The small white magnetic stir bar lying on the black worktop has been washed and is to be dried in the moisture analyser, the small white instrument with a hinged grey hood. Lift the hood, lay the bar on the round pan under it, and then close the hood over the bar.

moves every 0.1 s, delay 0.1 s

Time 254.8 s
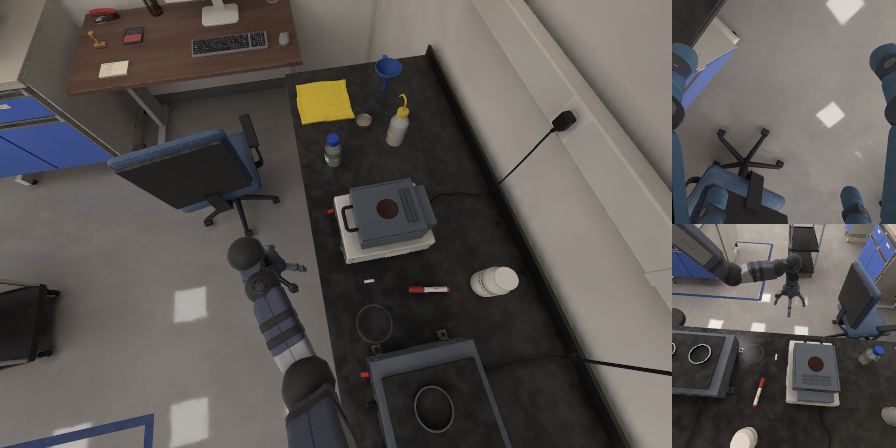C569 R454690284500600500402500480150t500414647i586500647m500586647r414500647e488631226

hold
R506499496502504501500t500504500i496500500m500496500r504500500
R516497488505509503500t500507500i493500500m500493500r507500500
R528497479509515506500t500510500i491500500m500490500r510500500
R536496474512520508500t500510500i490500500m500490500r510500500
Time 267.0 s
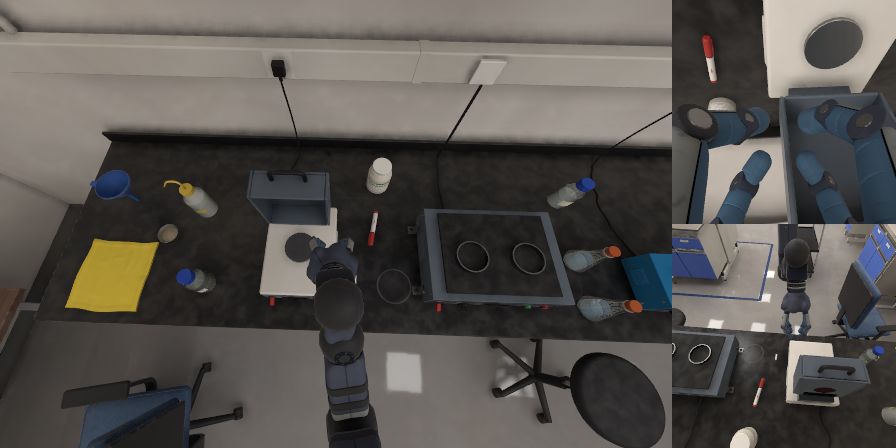C569 R498650288494587548432461562036t500474646i526500646m500526646r474500646e507640209

R532550492482503496500
R528553494482503497500
R523555497483502498500
R519556499484502499500
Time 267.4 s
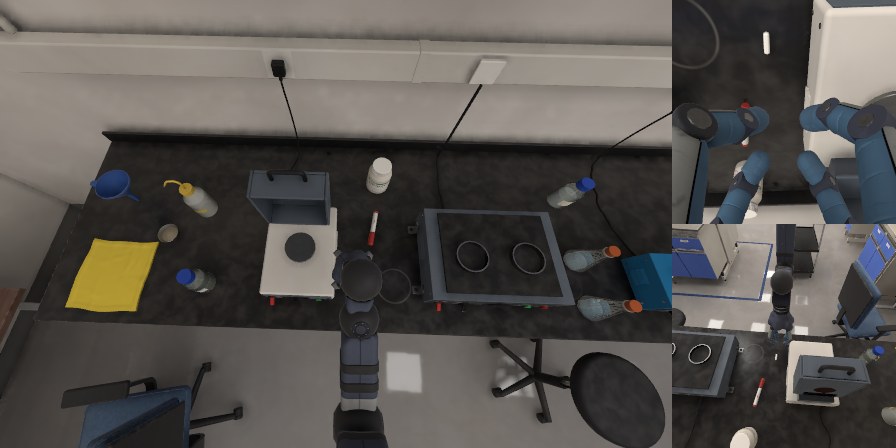C569 R511674285500597523434483573037t500473646i527500646m500527646r473500647e510640209

R514554501486501500500
R509550503489501500500
R504540504492501500500
R502529503495500500500
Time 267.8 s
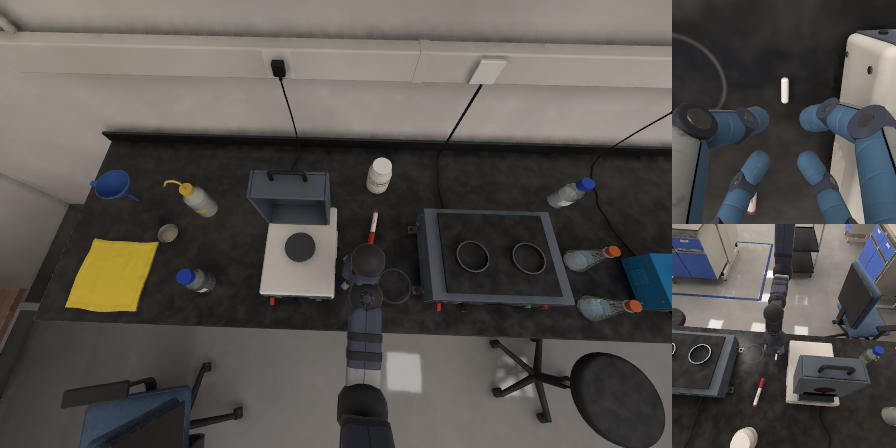C569 R516697285500600503435498576037t500473646i527500646m500527646r473500647e511638215

R500515502
R500505500
hold
hold
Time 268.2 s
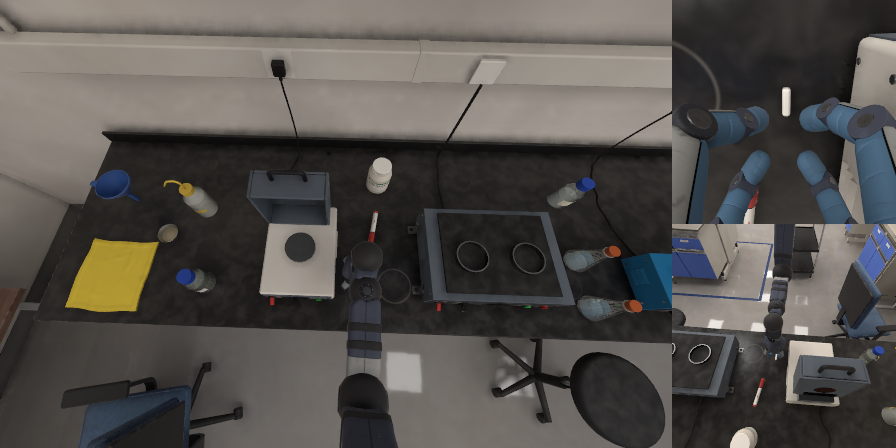C569 R517702285500600500435500576037t500473646i527500646m500527646r473500647e512637219

R500510500
R499522500
R499529500
R499531500500500500500
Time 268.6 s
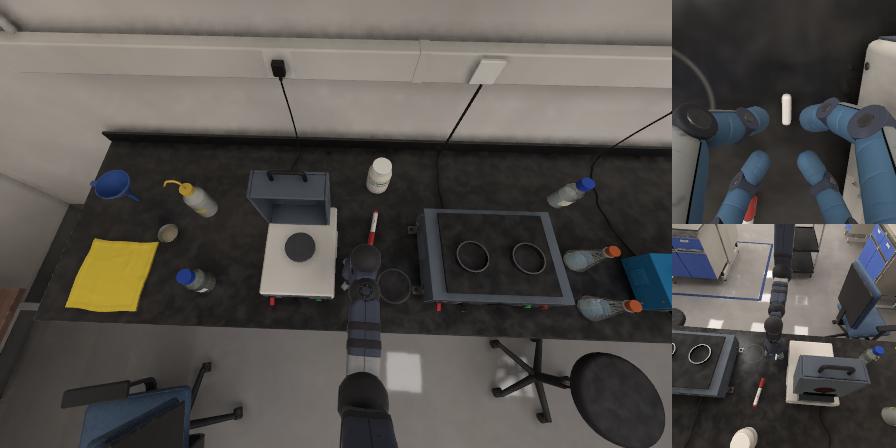C569 R517709285500600500435500576037t500473646i527500646m500527646r473500647e512637219

R500528500
R500522500
R500515500
R500509500
